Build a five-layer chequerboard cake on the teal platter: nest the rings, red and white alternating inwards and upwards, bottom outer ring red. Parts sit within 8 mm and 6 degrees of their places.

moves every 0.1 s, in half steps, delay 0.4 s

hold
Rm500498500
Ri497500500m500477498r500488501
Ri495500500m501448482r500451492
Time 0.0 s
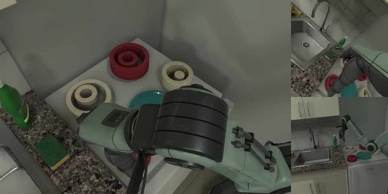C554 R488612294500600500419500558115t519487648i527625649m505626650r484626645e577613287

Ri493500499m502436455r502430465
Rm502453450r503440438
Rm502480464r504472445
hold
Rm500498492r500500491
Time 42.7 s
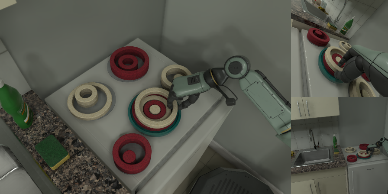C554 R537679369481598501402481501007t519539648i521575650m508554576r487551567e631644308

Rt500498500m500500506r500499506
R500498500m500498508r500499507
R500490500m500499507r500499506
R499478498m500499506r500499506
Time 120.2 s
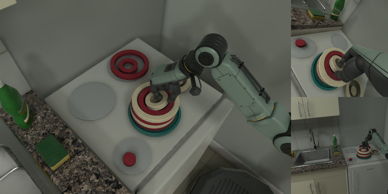C554 R525663367513599498408513537005t519540648i521577650m509552580r487549571e612642321

Rt500495500m499501505r500499506
Rm500501505r500499505
Rt500497500i500501500m500500503r500500503
R499490498t500495500i499504500m500500503r500500502
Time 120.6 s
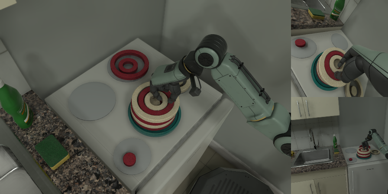C554 R525663367513599498408513537010t519536648i520580650m509552581r487549573e612642321

R497480495t500492500i499507500m500500503
R489474483501500502500t500490500i499510500
R479474468
R467482449501498502500i500504500
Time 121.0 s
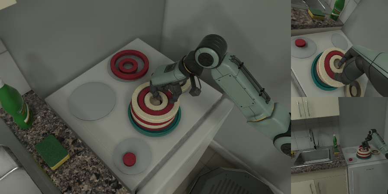C554 R525663367513599497408513537016t519532648i520581650m508552587r487548579e612642321

R458492436500498504500
R451504426501498506500
R448514421501498506500
R450524420499498507500
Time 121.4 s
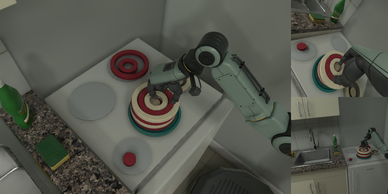C554 R522657361512599498408511537031t519522648i519591650m508553589r487548579e609641321

R452532423500498509500
R455544429500498509500
R458552431499498507500
R464554442501498506500
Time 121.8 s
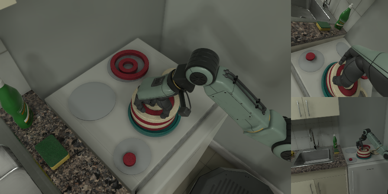C554 R510659345508600499407507535031t519521648i519591650m508553589r487548579e608641316

R469552453
R477548464500500504500
R485540474
R493528486499498503500
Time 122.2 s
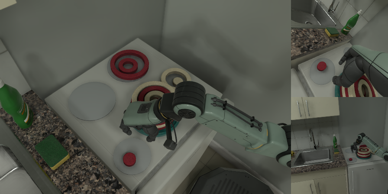C554 R500669329503600500406503534031t519521648i519591650m508553589r487548579e608642313

R494516492
hold
hold
R500500500
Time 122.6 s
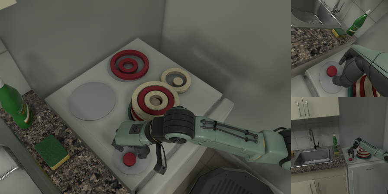C554 R495679321501600501406501534031t519521648i519591650m508553589r487548579e609642311

hold
hold
R500508500
R500516500
R500518500
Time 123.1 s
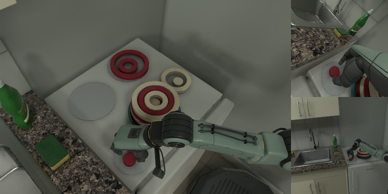C554 R495680321500600500406500533031t519521648i519591650m508553589r487548579e609642311

R500516500
R500510500
R500506500t500502501i500498500
R500504500t500506501i500495500
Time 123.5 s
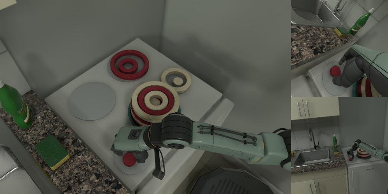C554 R495683321500600500406500533031t519521648i519591650m508553589r487548579e609642311

R500504500i500495500
Rt500506500i500494500
R500502500t500505500i500494500
Rt500505500i500494500
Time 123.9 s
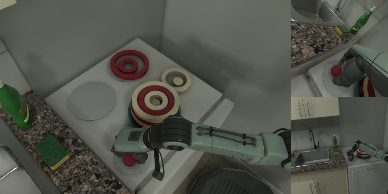C554 R495685321500600500406500533029t519523649i519589650m508553589r487548579e609642311

Rt500502499i500498499
Rt501505499i501495499m500500497r500501498
Rm500499496r500500496
Rt501506499i501494499
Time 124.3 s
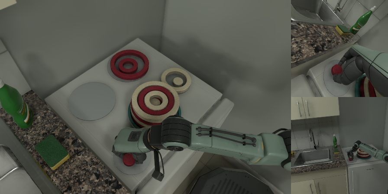C554 R495685321500600500406500533021t519528649i520584650m508553589r487548579e610642311

R500492500m500500496r500500497
R500482500r500501497
R501466502
R504452507500502500500t500505499m500500498r500501498
R507436519500504500500
R514426531
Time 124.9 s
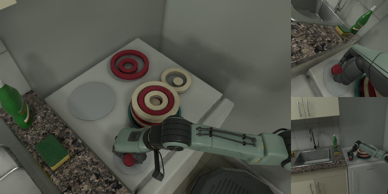C554 R495684321500600500406500533019t520529649i520583650m508552584r487549575e609642311

R523428549500504500500
R531436565
R538450579499504498500
R541464589499506498500
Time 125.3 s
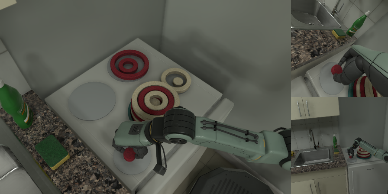C554 R496672323500600500406500535019t520530649i520583650m508552582r487550573e608641312

R543478593502506499500
R543490593502504499500
R539500586500504500500
R535506577500504500500
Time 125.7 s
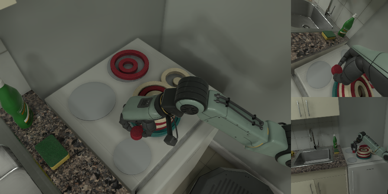C554 R503659339499600500407500538019t519530649i520583650m508552582r487550573e608641316

R530508563
R523510549502502499500
R515510533
R510506520
